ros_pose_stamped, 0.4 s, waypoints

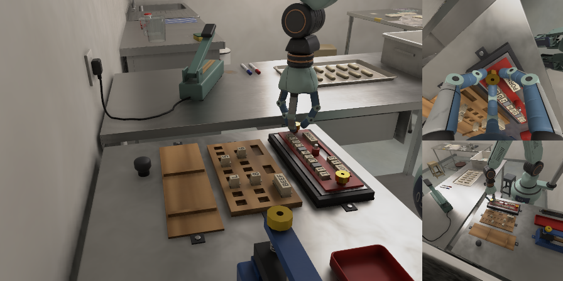R 296 -244 51, 0 1 -100, -51 86 1, 26, tips 0 -20 147, 19 11 147, -18 10 147. Base. Camera 560 527 420, -6 -89 -46, -100 8 -3
pose: {position: {x: 0.2963, y: -0.2441, z: 0.0514}, orientation: {x: 0.267, y: -0.964, z: -0.005, w: 0.001}}
gripper: {position: 0.0258}
thumb: {thumb_x: 0.0000, thumb_y: -0.0201, thumb_z: 0.1468}
index: {index_x: 0.0186, index_y: 0.0109, index_z: 0.1469}
middle: {middle_x: -0.0183, middle_y: 0.0103, middle_z: 0.1465}
base: {forward: 0.0000, left: 0.0000, turn_left: 0.000}

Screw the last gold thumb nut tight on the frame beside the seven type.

pose: {position: {x: 0.2965, y: -0.2443, z: 0.0505}, orientation: {x: 0.026, y: -1.000, z: -0.005, w: 0.000}}
gripper: {position: 0.0060}
thumb: {thumb_x: 0.0000, thumb_y: -0.0081, thumb_z: 0.1411}
index: {index_x: 0.0034, index_y: 0.0020, index_z: 0.1392}
middle: {middle_x: -0.0040, middle_y: 0.0022, middle_z: 0.1387}
